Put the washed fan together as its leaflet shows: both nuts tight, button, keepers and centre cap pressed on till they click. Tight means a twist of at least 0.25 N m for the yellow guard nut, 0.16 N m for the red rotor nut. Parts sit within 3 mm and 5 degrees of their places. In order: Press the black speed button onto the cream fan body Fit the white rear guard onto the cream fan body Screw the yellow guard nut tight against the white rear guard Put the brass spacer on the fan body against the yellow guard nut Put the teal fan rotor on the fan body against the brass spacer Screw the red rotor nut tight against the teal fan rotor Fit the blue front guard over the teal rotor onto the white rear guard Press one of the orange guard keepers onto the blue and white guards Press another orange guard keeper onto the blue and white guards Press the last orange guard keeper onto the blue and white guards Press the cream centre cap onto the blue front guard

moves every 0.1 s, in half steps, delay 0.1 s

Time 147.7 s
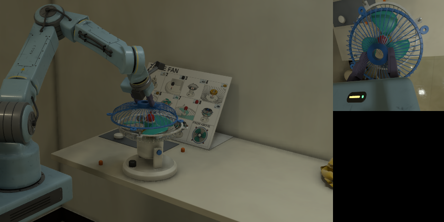C517 R491622647530582548585500447047e409560665

R520506530500498500500
R510510517
R504514506
R502516501
R500516500
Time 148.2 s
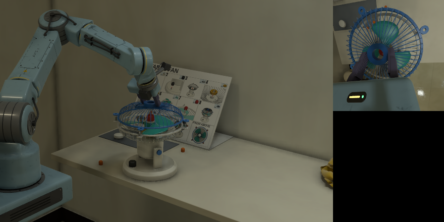C517 R495624654529582549586500449047e411564667

R500516500
R498518499
R498524499
R498528499e507520509
hold
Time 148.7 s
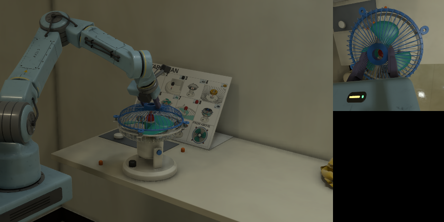C517 R495626654530581550586500448047e412565668

hold
R498520499
R498512499
R498502499
R498494499
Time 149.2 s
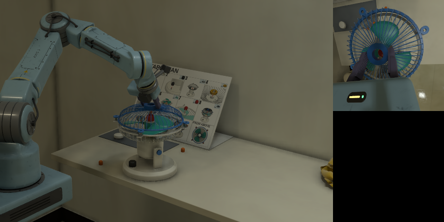C517 R495626654530581550585500448047e412565668

R498490499497502501500
R498488499500504500500
hold
hold
hold
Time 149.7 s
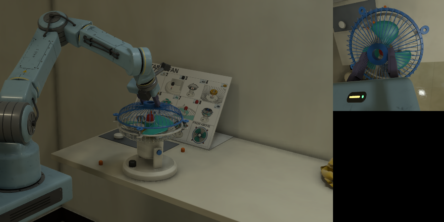C517 R495624653530582548585500447047e410565668

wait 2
R501504498502502501500
R499508497
R499512497502500501500
R500514500
R500516500
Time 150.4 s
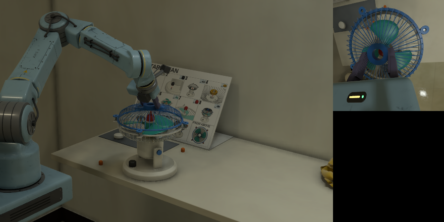C517 R495626653530582549584501446047e411565668

R500514500
R500512500
R500512500
hold
hold
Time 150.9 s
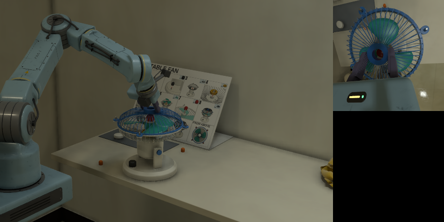C517 R495629653530582549584501446047e412567669

R503504499500500500515
R503502497500500500512
hold
hold
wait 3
R500492496
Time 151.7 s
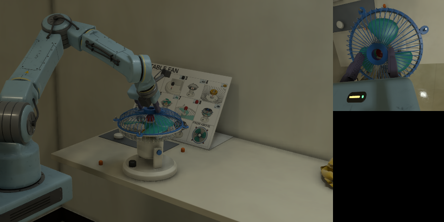C517 R495629653530581550584501446059e412567669

R499482493
R497474492498498499500
R495472496494494498500
R499476502488484493500e488492497
R503484508478472489500
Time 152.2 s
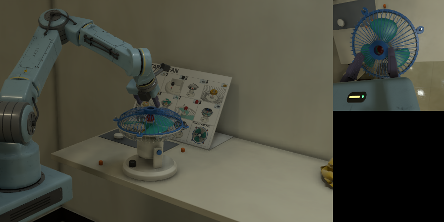C517 R495624651530583548586498449059e411563667

R509490516468456483500
R511488522461442480500
R512488524459432479500
R513490527458426481500
R514492529458422481500e502492494
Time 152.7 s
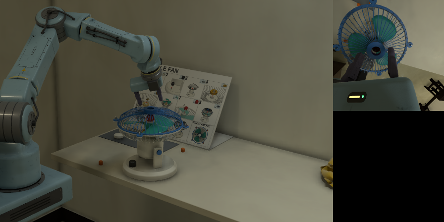C517 R497620656524591533597474502059e409561666

R515496532459416484470e507492494
R515500534462414487500e514490491
R517504533468414489500e518488488
R516510535470410490500e522490487
R518514537471406491500e526492489
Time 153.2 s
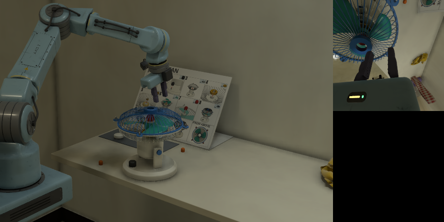C517 R502620665518597515558477578029e412558663

R517518539473406491500e528494490
R517522539475404492500e530498490
R517524539477404493500e531502493
R519526540477404493500e531506493
R519530540477402493500e532508496
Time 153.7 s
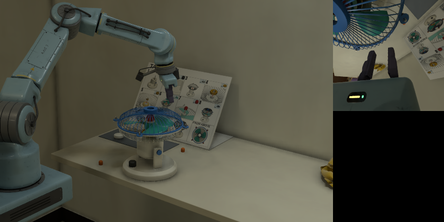C517 R506626676515599506473499596029e419557660

R519532540477400493500e531512497
R519532538477402493500e530516501
R521536539475404492500e528522505
R519540538473406491500e527526509
R518546537471406493500e523532511
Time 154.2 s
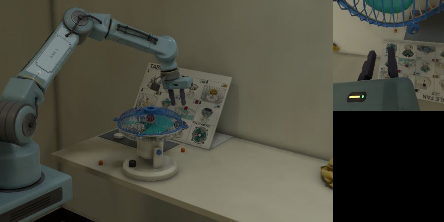C517 R512635686520598498408519534029e428561660

R516554535468410494500e522540515
R515568534465412497500e522550520
R510582528462416498500e518560524
R506592524462420498500
R502594518466434499500
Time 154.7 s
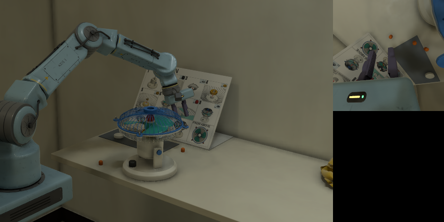C517 R516653695529595486416518448029e434573665

R499584513471448502500
R499570508478462502500
R500554506483472500500
R499538502489482500500
R499522502493488501500
